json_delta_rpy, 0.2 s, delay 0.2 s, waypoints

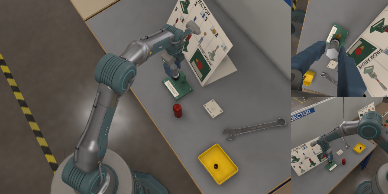R 517 397 183, 1 0 -100, 90 44 0, 39. Base. Camera 347 -415 1680, -1 43 -90, 94 -31 -16

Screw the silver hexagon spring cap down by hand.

{"arm": {"position": {"x": -12.9, "y": 10.1, "z": 0.0}, "rotation": {"roll": 0.1, "pitch": 0.2, "yaw": 54.3}}, "base": {"forward": -0.9, "left": 0.0, "turn_left": 0.0}}
